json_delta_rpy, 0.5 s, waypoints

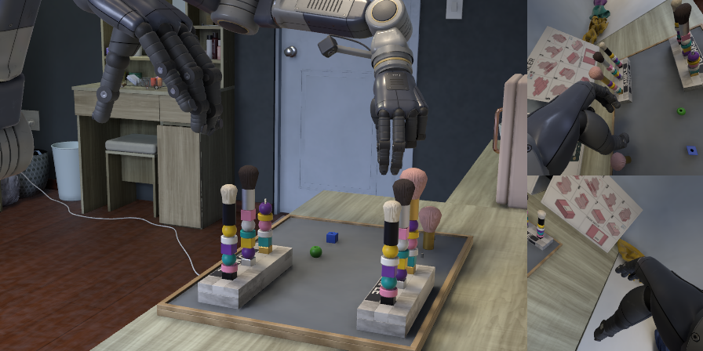R 460 -244 1098, 0 0 -100, 100 0 0, 96, tips 15 -12 123, 21 106 124, 4 106 125, -13 107 122, -28 104 102. L 566 263 967, 0 0 -100, -39 92 0, 46, tips 15 -16 124, 23 -77 125, 7 -77 125, -10 -41 66, -21 -39 59. Base. Camera 822 -856 1198, -37 90 -22, 92 38 1

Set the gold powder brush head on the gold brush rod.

{"right": {"position": {"x": -0.1, "y": 0.0, "z": -0.1}, "rotation": {"roll": 0.1, "pitch": 0.0, "yaw": 0.0}}, "left": {"position": {"x": 56.1, "y": 69.4, "z": -52.5}, "rotation": {"roll": 0.3, "pitch": -0.4, "yaw": 33.3}, "thumb": {"thumb_x": 0.1, "thumb_y": 0.2, "thumb_z": 0.0}, "index": {"index_x": 0.0, "index_y": -0.1, "index_z": 0.0}, "middle": {"middle_x": 0.0, "middle_y": -0.1, "middle_z": 0.0}, "ring": {"ring_x": 0.0, "ring_y": 0.0, "ring_z": 0.1}, "little": {"little_x": 0.2, "little_y": -0.1, "little_z": 0.2}}, "base": {"forward": -0.1, "left": 0.0, "turn_left": 0.0}}
